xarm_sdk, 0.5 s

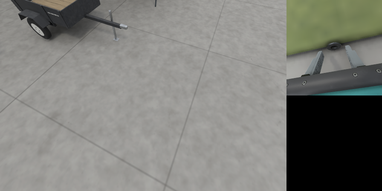R -420 -438 51, -45 -3 -89, -6 100 0, 57. Base. Camera 2169 1215 1798, 41 24 -88, 50 -87 0
arm.set_servo_cartesian([-419.9, -437.9, 50.6, -179.8, -26.9, -176.5])
arm.set_gripper_position(443)
base.move(0.0, 0.0, 0.0)

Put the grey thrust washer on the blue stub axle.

arm.set_servo_cartesian([-431.1, -438.9, 28.2, -179.5, -26.9, -176.6])
base.move(-0.1, 0.0, 0.0)
